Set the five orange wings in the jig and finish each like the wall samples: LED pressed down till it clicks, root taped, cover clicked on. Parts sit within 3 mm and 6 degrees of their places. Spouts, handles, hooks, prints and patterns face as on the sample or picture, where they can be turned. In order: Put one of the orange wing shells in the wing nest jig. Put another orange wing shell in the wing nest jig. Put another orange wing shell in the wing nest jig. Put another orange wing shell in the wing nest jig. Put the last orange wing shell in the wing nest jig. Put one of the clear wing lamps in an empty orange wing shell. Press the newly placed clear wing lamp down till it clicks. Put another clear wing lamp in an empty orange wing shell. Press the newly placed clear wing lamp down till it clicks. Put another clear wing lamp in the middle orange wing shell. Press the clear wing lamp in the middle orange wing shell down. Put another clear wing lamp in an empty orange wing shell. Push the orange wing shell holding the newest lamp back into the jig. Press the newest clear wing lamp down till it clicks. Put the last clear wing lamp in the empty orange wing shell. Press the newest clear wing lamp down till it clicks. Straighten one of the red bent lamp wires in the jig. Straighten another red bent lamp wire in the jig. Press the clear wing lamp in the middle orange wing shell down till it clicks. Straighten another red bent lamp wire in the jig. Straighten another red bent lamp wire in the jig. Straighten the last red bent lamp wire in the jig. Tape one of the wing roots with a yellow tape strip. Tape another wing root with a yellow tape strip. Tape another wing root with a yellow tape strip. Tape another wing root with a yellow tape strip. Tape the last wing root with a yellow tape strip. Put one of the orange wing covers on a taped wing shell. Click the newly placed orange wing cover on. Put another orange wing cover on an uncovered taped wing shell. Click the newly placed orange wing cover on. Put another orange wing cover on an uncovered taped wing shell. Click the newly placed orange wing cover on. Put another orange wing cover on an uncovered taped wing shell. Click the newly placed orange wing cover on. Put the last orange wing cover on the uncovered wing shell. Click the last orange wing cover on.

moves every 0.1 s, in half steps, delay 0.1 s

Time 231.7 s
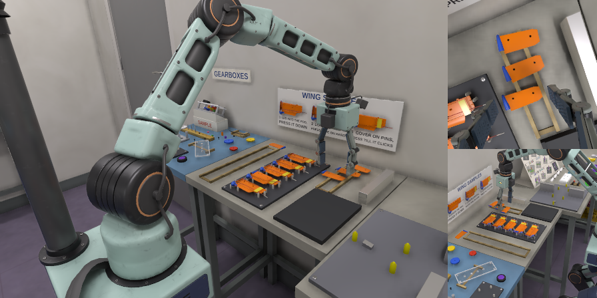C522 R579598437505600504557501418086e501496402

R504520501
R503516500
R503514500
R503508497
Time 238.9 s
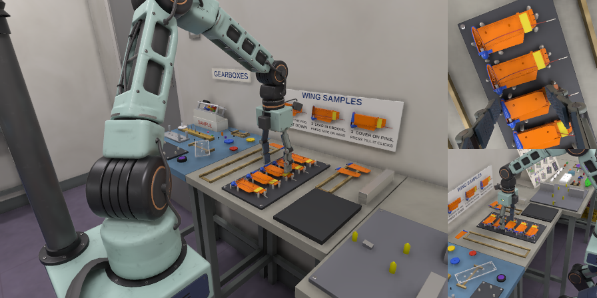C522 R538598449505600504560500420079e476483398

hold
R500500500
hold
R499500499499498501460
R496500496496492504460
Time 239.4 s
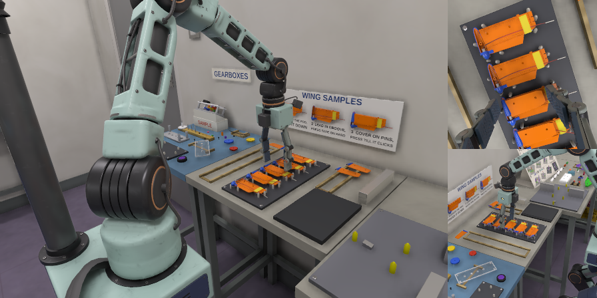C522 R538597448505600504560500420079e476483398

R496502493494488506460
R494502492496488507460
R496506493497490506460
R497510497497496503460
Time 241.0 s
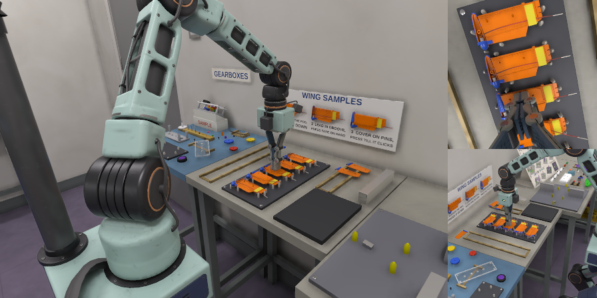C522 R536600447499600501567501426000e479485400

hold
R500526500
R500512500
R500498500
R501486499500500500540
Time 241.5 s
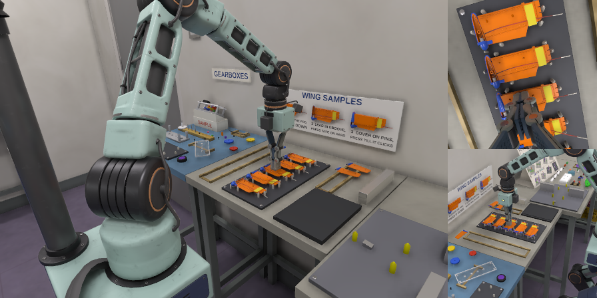C522 R536600447499600500567501426000e479485399

R510478498500500500540
R523478497500500500540
R548488494501502499540
R572494492501504496540
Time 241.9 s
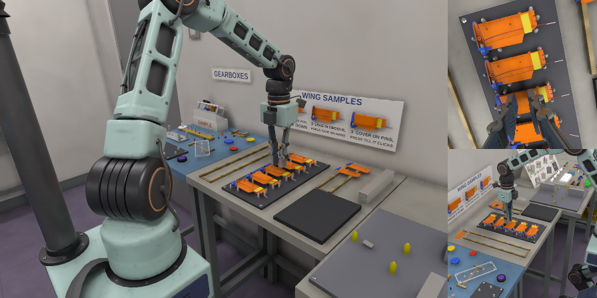C522 R540596446499600500567501426026e479484398

R588496490501506496540
R595496489501506499535e547530520
R596498487503504497500
R595498489503504497500
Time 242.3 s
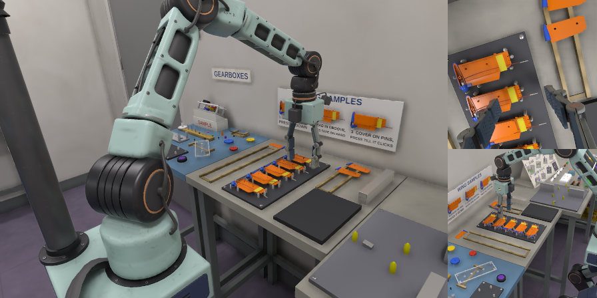C522 R559595444501600501564500423082e488489401

R595500489503504497500
R595506489501506496500
R588510490503506494500
R579510490
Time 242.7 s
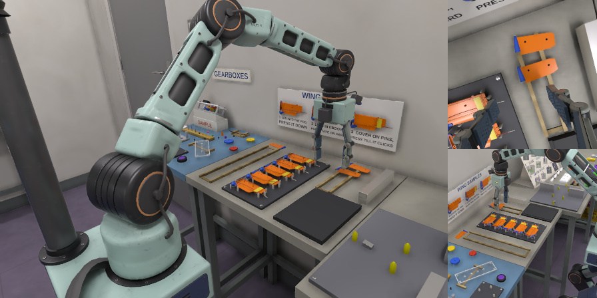C522 R580595442503600503561500421082e501497404

R558508492503502497500
R537508497
R517504500
hold
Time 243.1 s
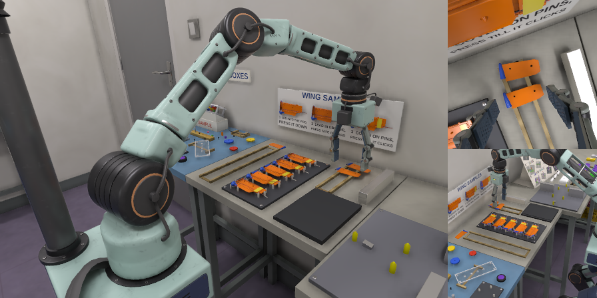C522 R591597441504600504560501420082e510505404

R500500500
hold
R500502500
R501510501500502500500
R504518504
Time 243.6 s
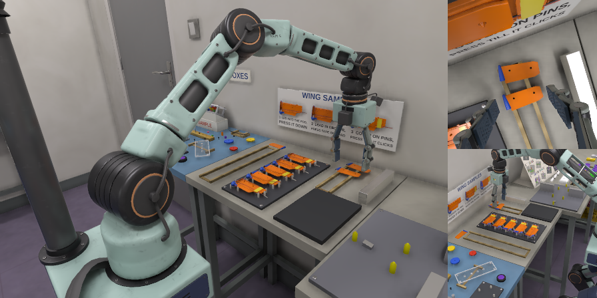C522 R592597441504600504560501420082e511505404

R504522504
R503520503501500499500
R503516503
R501512501
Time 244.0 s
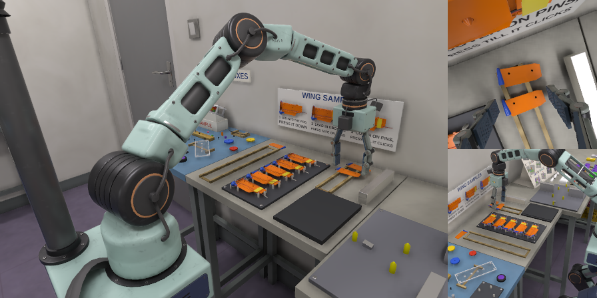C522 R592601442505600504559501419082e512507405

R500508500
hold
hold
R499500501500500500487
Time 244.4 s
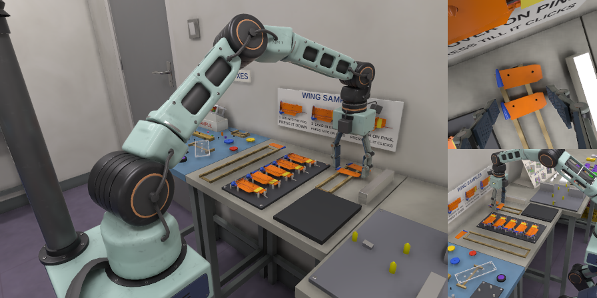C522 R593603442505600505559501419082e512507405

hold
R500500500
hold
hold
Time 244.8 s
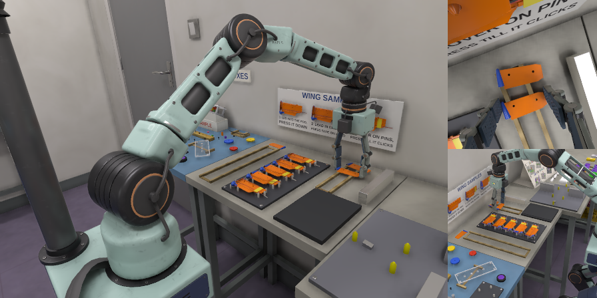C522 R592603442505600505559501419072e512507405

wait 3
R500488500
R494474500
R472464509
R445464519
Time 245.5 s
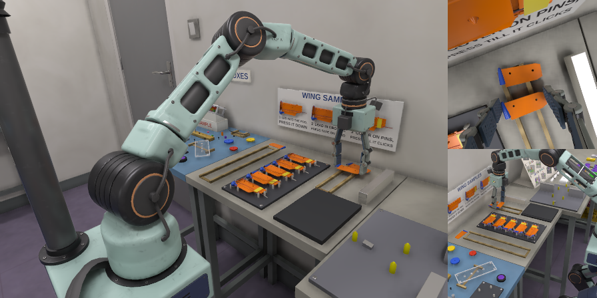C522 R591599442505600505559501419071e511506404

R423476531e439464511
R409490540
R400496546
R399496544
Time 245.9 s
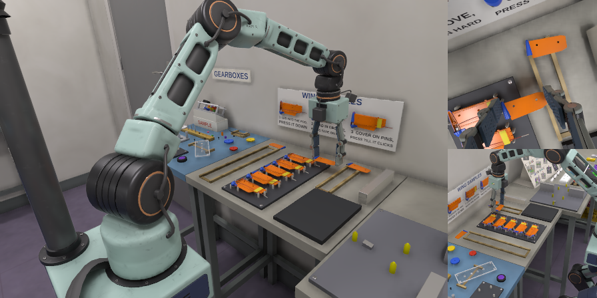C522 R574595449505600505559501419071e499498405

R403502540
R410510538
R433512529
R456510519
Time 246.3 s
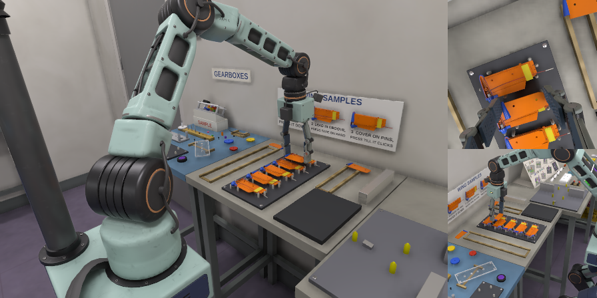C522 R553596458506600505559500419071e486492406

R478506509
hold
hold
hold
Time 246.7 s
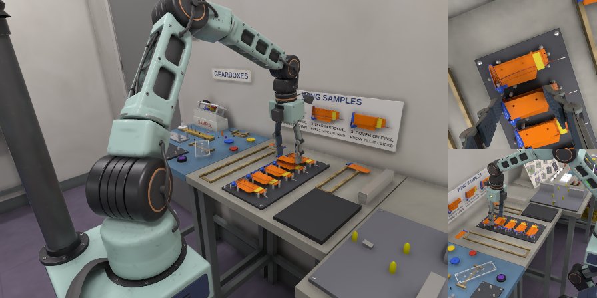C522 R549597459505600504559500419071e482491406

R501506499
R500512497
R500514497
R500510500
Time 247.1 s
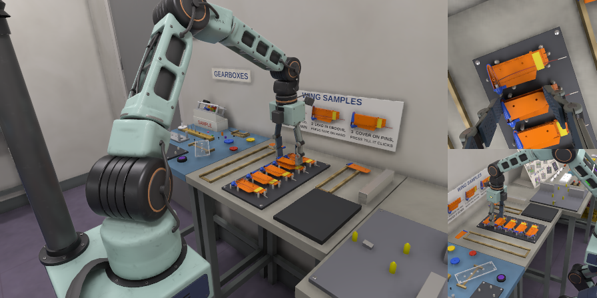C522 R549599459505600504559501419071e483492406

hold
hold
hold
R500502500500500500507
hold
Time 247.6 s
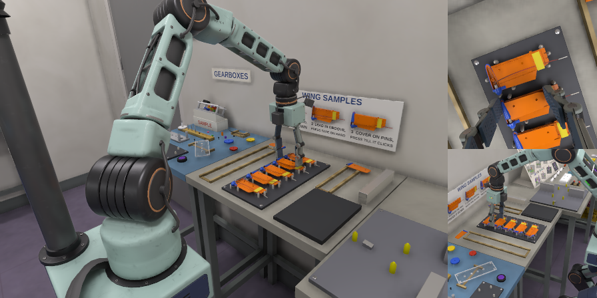C522 R549599459505600504559500419071e483492407

hold
hold
hold
hold
R500496500
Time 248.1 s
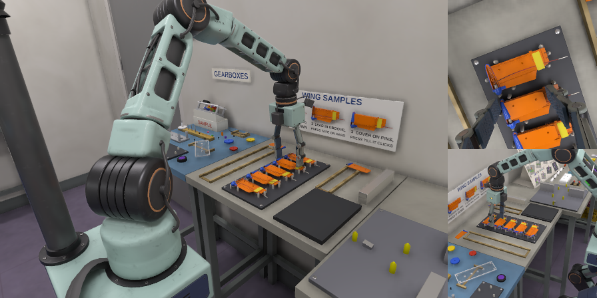C522 R549600459505600504559500419079e483492407

R500486500
R500484500
R500490500
hold
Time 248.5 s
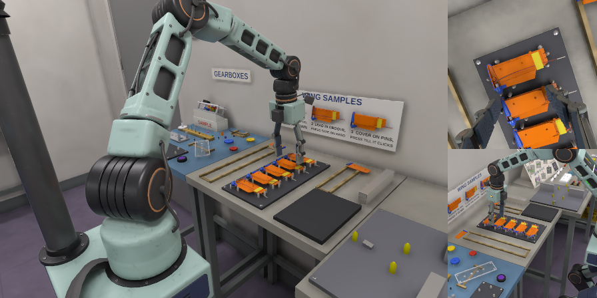C522 R549597459505600504559500419079e483491406

hold
hold
R499502499499496501460
R497502497496492504460
R497502494496490507460
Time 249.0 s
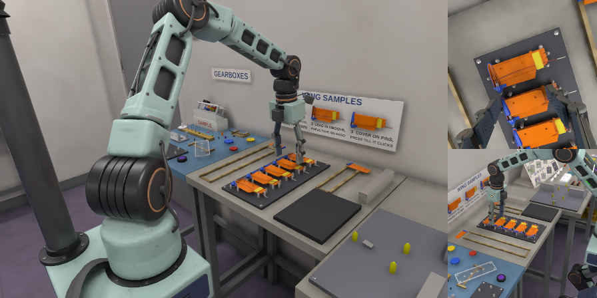C522 R549597459504600504561500420076e483491406

R496502493496490507460
R496500496496492504460
R497502497496492504460
R499506499497496503469
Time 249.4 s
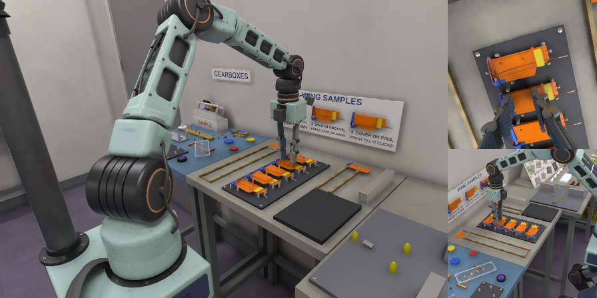C522 R548597458500600500566500425024e485492407

R500512497
R500514500e496504507
R500512500e496504507
hold
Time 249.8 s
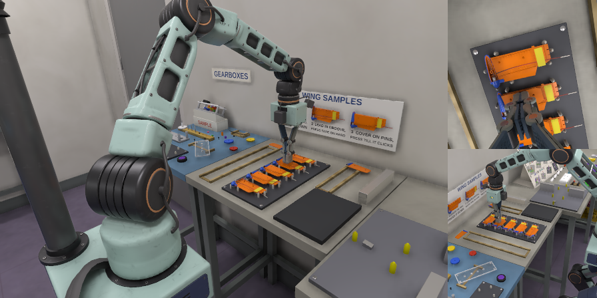C522 R548599457499600500567500425000e486493408

R500508500
hold
hold
R500518500
R500526500
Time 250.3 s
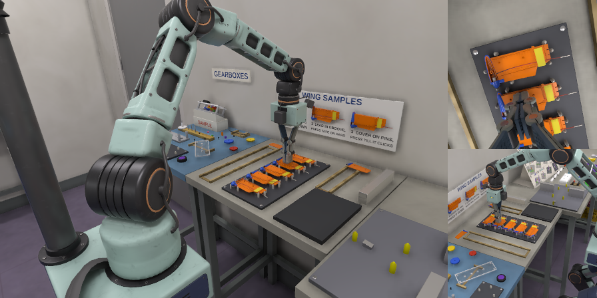C522 R548599457499600500567501425000e485494408

R500534500
R500540500
hold
R500540500
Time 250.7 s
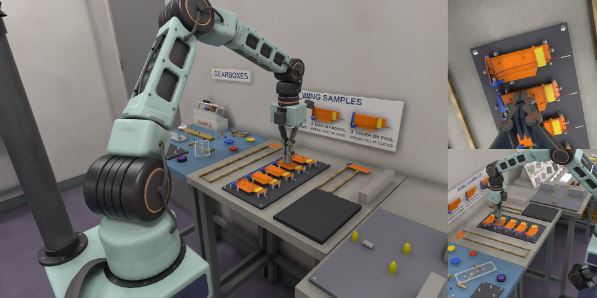C522 R548600457499600500566501425000e486494408

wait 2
R500526500
R500512500
R500498500500498500500
R503486500500498500540
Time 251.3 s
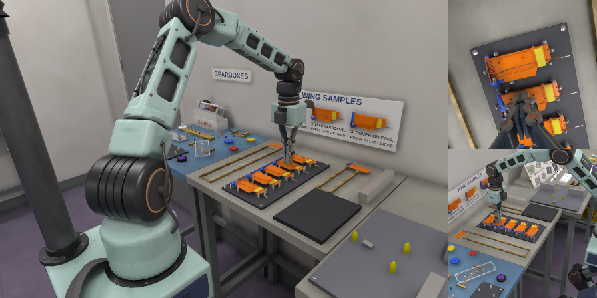C522 R548600457499600500566501425000e486494408

R514478497501502499540
R530478492504504496540
R559486485507508490540
R586492480510512487540
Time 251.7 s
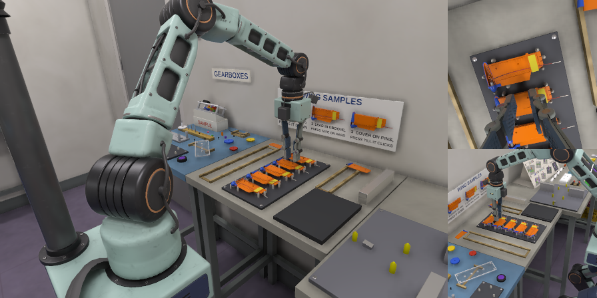C522 R553596456501600502565501424030e486493406

R601494478511514486540
R607494476512514484529
R607496476512514481500e531514497
R607500476512514481500
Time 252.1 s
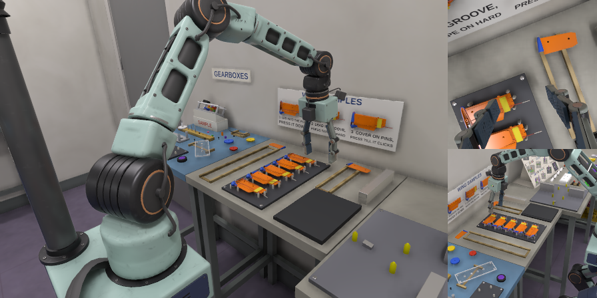C522 R575594451513599510557501418080e493494404

R604506478510514481500
R597508477508514483500
R572510483508510486500
R548508491505506489500
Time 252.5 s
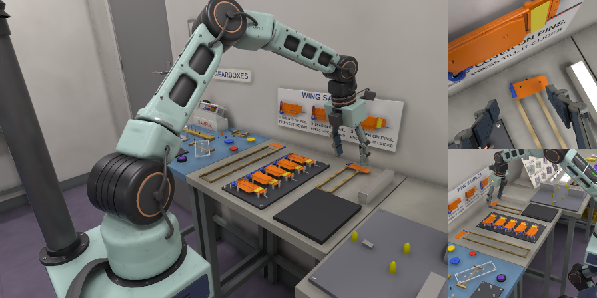C522 R597596447526595515548500412080e502499404

R523504497503504494500
R506502500
hold
hold
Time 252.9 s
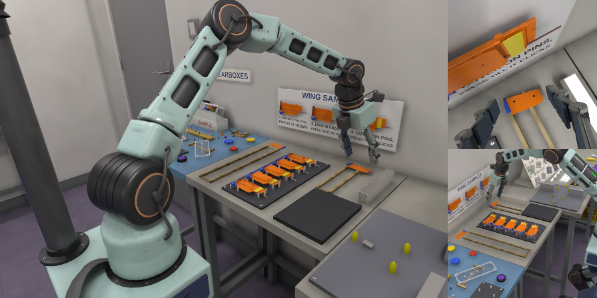C522 R601597446529594516546501411080e504500404

hold
hold
R501510504
R502522507
R503526506501500499500
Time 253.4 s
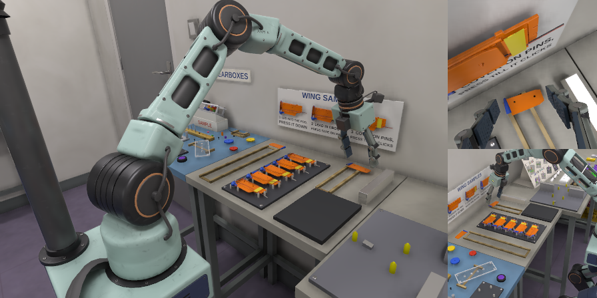C522 R601598446530594516546500411080e504500404

R501520504
R501516501
R501514501
R500508503
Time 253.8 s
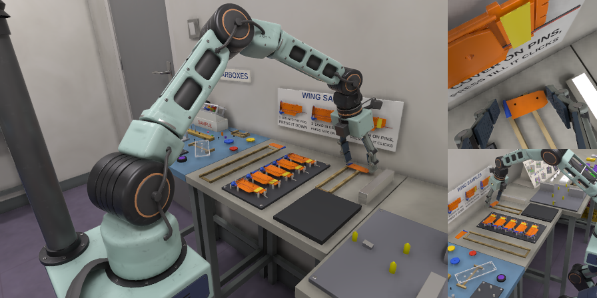C522 R602602447530594516546501411080e505502405

R496502504
R496498504
hold
hold
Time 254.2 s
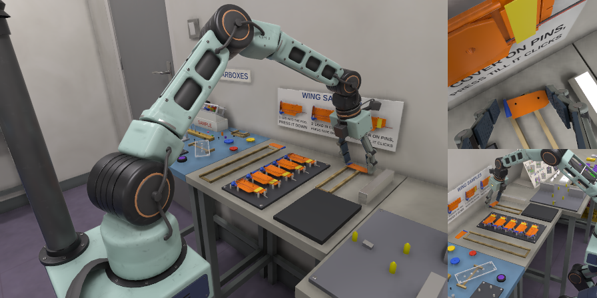C522 R601603448530594516546501411080e505503406

R500500500500500500489
hold
hold
hold
hold
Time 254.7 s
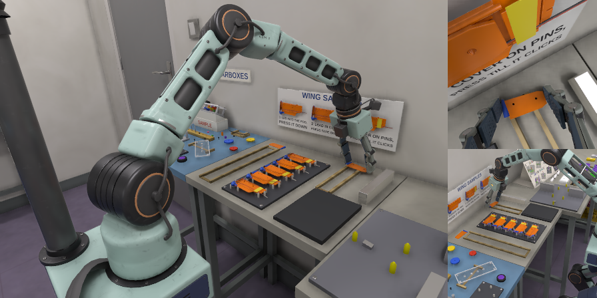C522 R601603448530594516546501411072e505502406

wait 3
R500488500
R494474500500498500500
R473464510500496500500
R449464523500494500500
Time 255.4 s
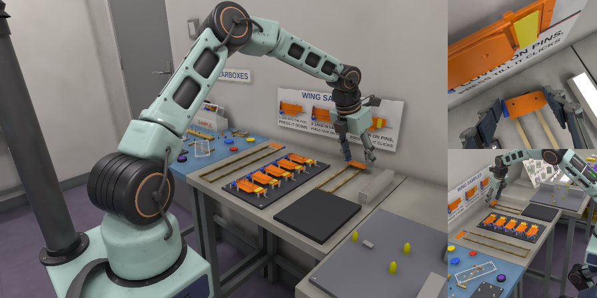C522 R600599448530594517547501412072e504501405

R424476538500492500500
R410490547499490501500e441474509
R405496553499490501500
R406498551499490501500
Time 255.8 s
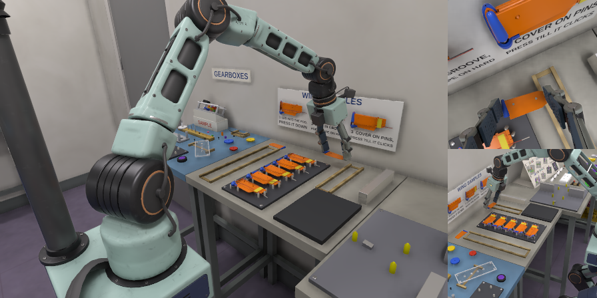C522 R583595457529594519553501415072e494494405

R409504548500492500500
R416510544500492500500
R434512534500494503500
R457510522500496503500
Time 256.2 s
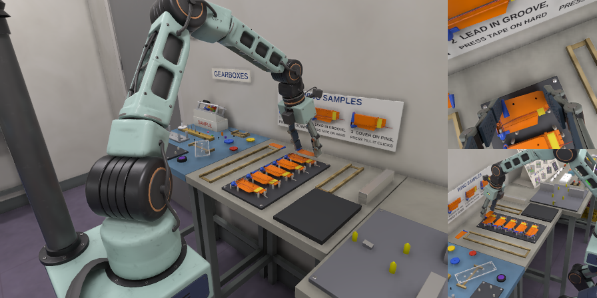C522 R564596467528594520558500419072e482491406

R480506512
R494502503500498500500
hold
R500500500
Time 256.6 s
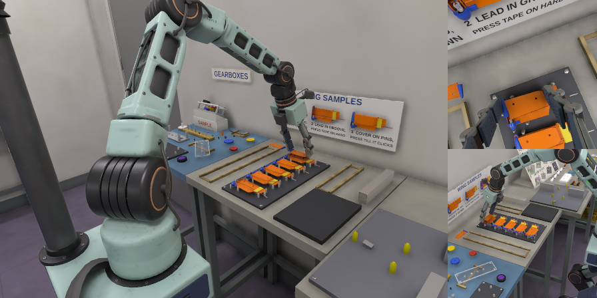C522 R560597469527594521559501419072e479490406

R500500500
R499506499499498501500
R499512499497496503500
R499514499497496503500
R500510497
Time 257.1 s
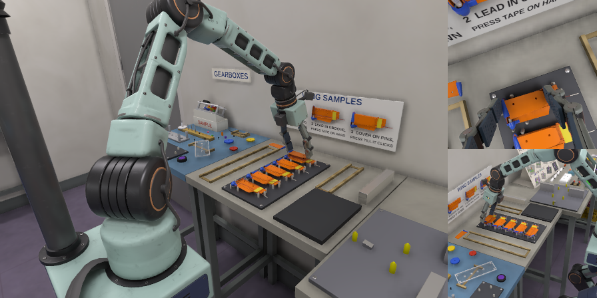C522 R559598468526595520561500420072e480491407

R500506500
hold
hold
R500502500500500500507
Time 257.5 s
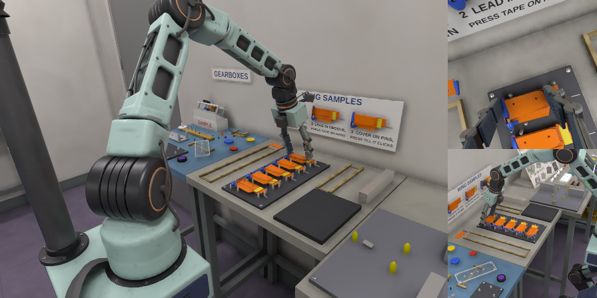C522 R559599468525595520561500421072e481491407

hold
hold
hold
hold
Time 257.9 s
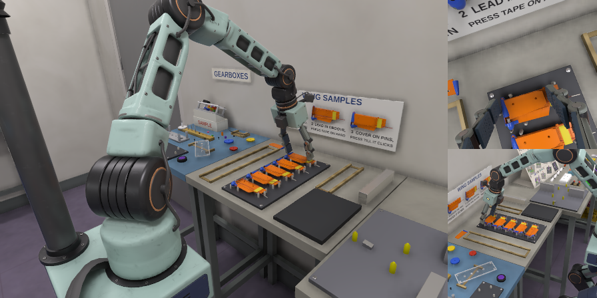C522 R559599468525595520561500421079e481491407

hold
R500498500
R500490500
R500484500
R500488500
hold
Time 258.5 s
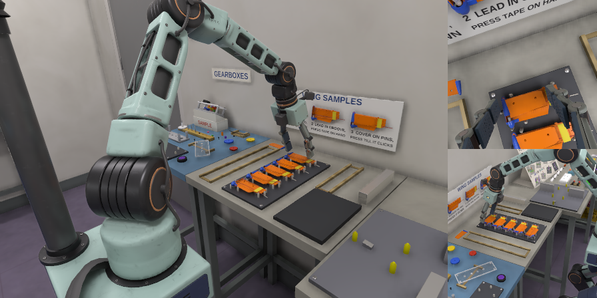C522 R559597468525595520561500421079e480491406

R501498501
hold
R500500500500500500460
R500502500496498504460
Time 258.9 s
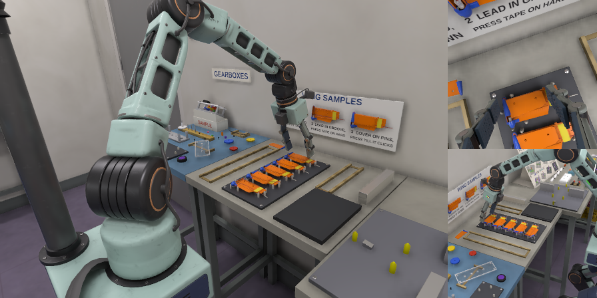C522 R559597468525595520561500421079e480490406

R500502500493498510460
R500504500488496516460
R499504499483494523460
R500504497481492526460
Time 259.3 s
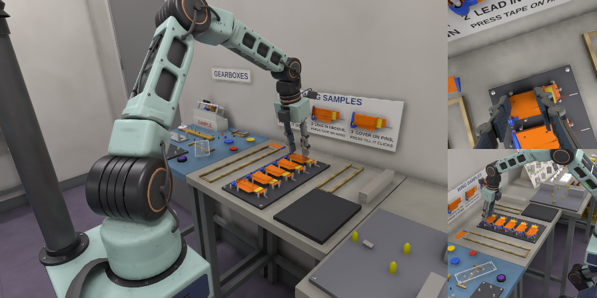C522 R559597468516598513563500423035e484493408

R503504497482494522472
R501502499486494517500
R500502500490496513500
R500506500
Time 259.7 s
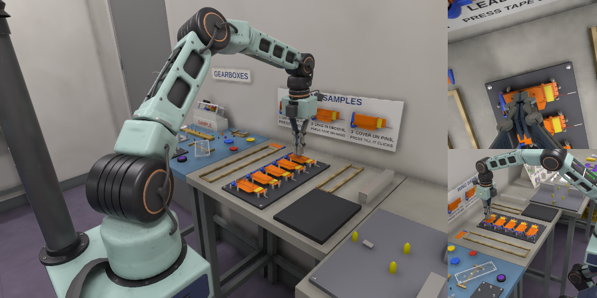C522 R560598468501600501567501426000e493502413

R497512500499500501500
R500514500e496506507
R500512500
hold
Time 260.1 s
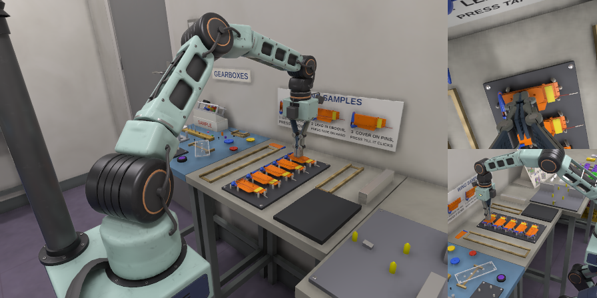C522 R559599468499600500567501426000e495505415

hold
R501518499
R501526499
R501534499
R501540499
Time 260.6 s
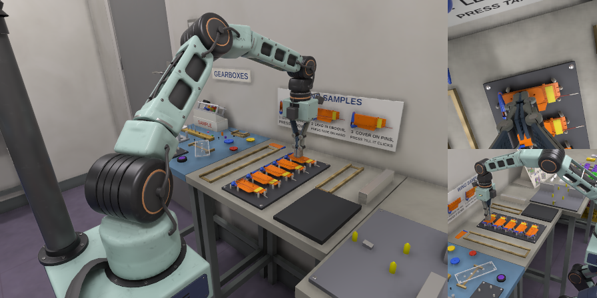C522 R559600468499600501567501426000e495505415

hold
R501540499
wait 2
R501526499
R500512500
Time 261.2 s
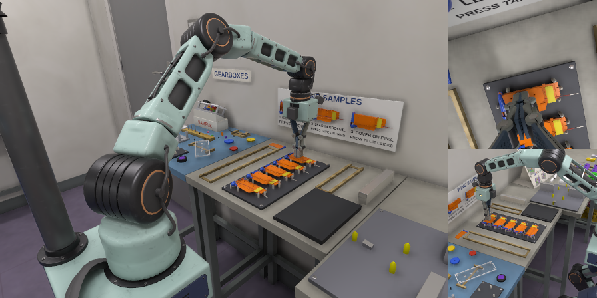C522 R559600468499600501567501426000e495505415

R500498500
R499484501500500500510
R499478510503500497509
R496478524506502494500
